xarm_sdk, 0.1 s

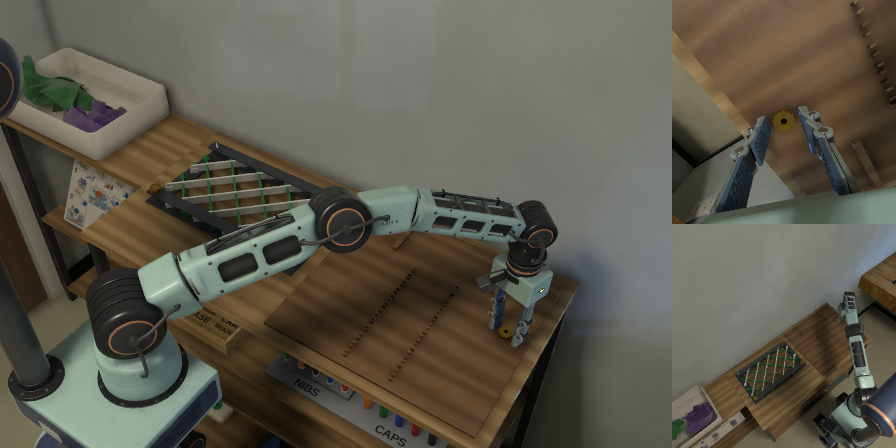R 560 -447 33, 0 0 -100, 30 95 1, 44. Base. Camera -387 -668 1147, 61 41 -67, 55 -83 0
arm.set_servo_cartesian([560.3, -447.2, 33.1, 179.7, 0.2, 162.3])
arm.set_gripper_position(270)
base.move(0.0, 0.0, 0.0)

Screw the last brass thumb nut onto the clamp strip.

arm.set_servo_cartesian([560.2, -447.2, 33.1, 179.7, 0.2, 162.3])
arm.set_gripper_position(24)
base.move(0.0, 0.1, 0.0)
